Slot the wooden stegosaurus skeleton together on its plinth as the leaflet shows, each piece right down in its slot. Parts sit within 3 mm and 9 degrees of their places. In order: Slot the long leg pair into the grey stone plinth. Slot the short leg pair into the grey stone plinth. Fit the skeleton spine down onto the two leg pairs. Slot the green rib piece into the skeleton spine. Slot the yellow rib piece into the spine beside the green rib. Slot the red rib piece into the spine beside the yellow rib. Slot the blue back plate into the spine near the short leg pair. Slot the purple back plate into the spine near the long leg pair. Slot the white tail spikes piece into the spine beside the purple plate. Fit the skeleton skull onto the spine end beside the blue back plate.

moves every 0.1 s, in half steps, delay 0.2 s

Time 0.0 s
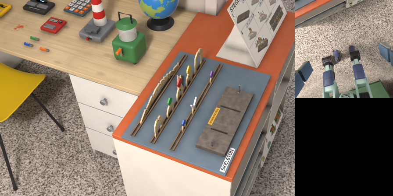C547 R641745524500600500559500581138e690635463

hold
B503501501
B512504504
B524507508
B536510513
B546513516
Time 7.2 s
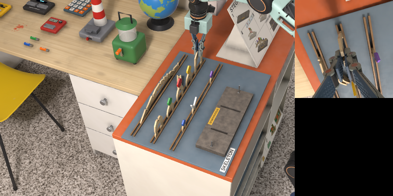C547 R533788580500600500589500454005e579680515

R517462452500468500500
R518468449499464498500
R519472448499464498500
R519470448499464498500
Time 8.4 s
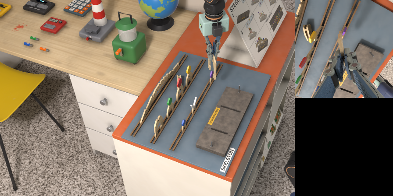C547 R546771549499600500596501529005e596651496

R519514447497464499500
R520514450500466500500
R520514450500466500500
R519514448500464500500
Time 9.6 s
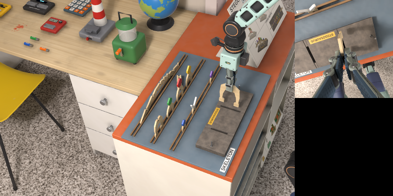C547 R558781517500600500549500587005e604643488

hold
hold
R499504503497500493500
R497508504494500487500
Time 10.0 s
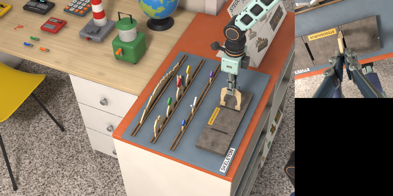C547 R559783516500600500547500588005e604644488

R495514504496500491500
R497514504498500496500
R498508501
R496502502501500502500
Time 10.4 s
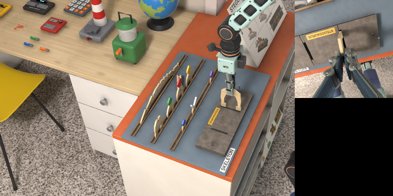C547 R558785517507600496547500588005e599647491

R502504499503500507500
R509506496506500513500
R509508496504500509500
R504508498502500504500
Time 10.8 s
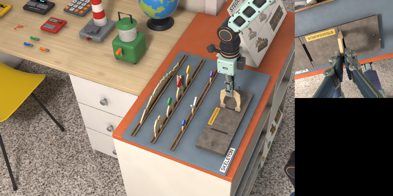C547 R558786517503600498547500588005e601646490

R502510499
R502510499
hold
R500502500
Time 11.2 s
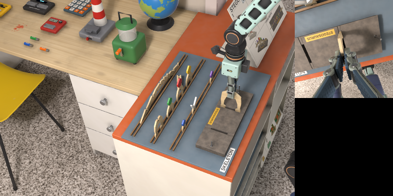C547 R559788516500600500547500588005e601646490

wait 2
R500502500499500498510
hold
R500502500500500500500
hold
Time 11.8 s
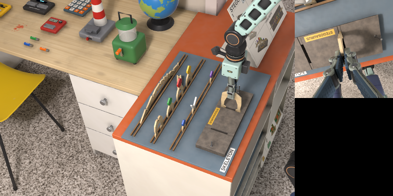C547 R559789516500600499547500588011e601646491

hold
hold
hold
R500480500
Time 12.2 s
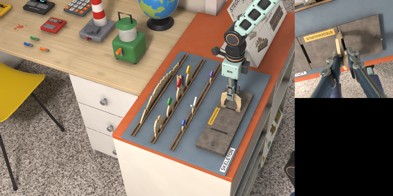C547 R559789516500600499547500588016e601646490

R497462499500498500500
R482454495500490500500
R467456492500480500500
R454476487500470500500
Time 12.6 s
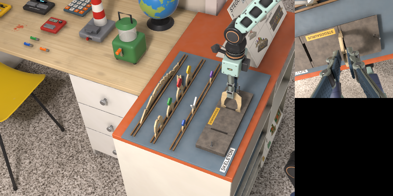C547 R559783516500600499545500589016e604643488

R446496484500466500510
R441506484500464500500
R442506486500462500500
R443506483500462500500
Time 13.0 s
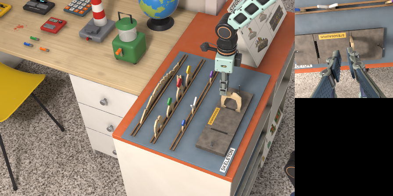C547 R546779513500600500521500598025e601645488

R443508483500464500500
R443508483500464500500
R441506484501464502500
R444506485499464503500
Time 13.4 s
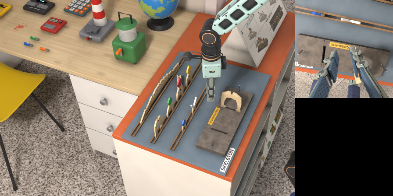C547 R535780509501600500495500600026e593650490

R443506483499462503500
R444506485501464502500
R440506482501462502500
R441508484500462500500
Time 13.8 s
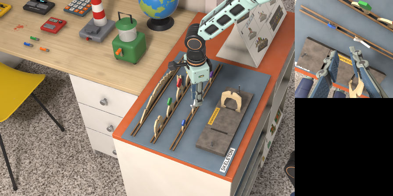C547 R523782506500600499467501595026e587656492

R442508486500464500500
R443508483501464502500
R443506483499464503500
R444506485499464503500
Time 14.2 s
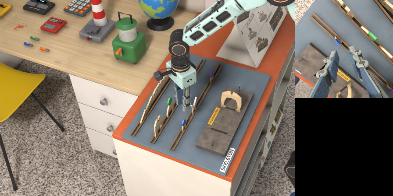C547 R510783502501600500442501582026e579663493

R444506485501464502500
R443506483501464502500
R446508484500466500500
R460506491500474500500
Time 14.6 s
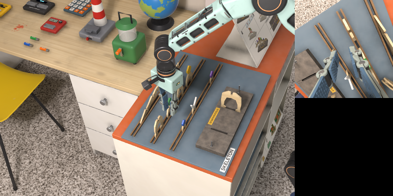C547 R497784498500600500422500562026e572672494

R472504493501482502500
R487500495499492503500
hold
hold
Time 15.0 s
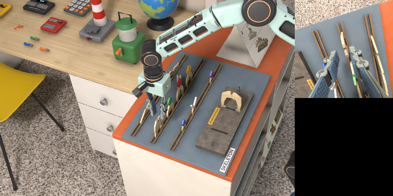C547 R489785496500600499412500547026e568677493

hold
R500510500
R501522502
R501536502
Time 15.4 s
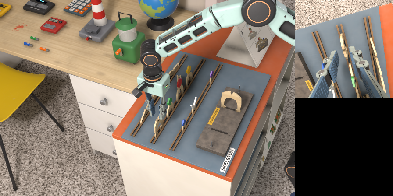C547 R489786496500600499412500547026e568678494

R501542502502500499500
R500536500
R500526500
hold
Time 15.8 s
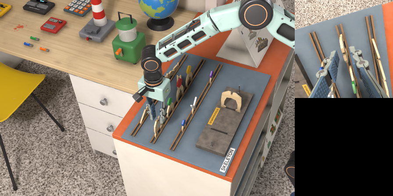C547 R489794496501600500412501547026e566682494

R502504499
R500500500
R500500500500500500474
hold
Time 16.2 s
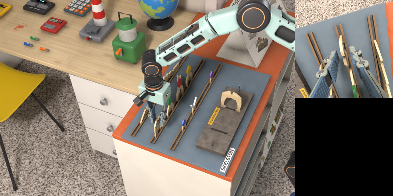C547 R489796496500600500412500547026e565682494

hold
hold
hold
hold
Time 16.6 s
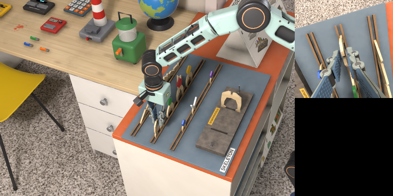C547 R489796496500600500412500547006e565682494

hold
hold
R500482500
R504464500500504500500
R521452497500516500500
